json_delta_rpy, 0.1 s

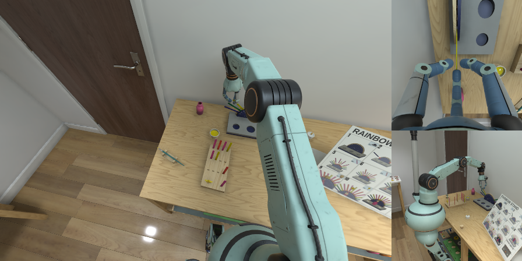R 658 152 146, 0 -21 -98, -86 50 -11, 15, tips 0 -16 147, 13 8 147, -13 7 146. Base. Head 12 57. Camera 37 225 756, 53 11 -84, 21 -98 0

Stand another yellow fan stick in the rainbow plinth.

{"arm": {"position": {"x": -0.4, "y": 2.0, "z": 4.0}, "rotation": {"roll": 0.0, "pitch": 0.0, "yaw": -0.2}, "grip": 0.12}}
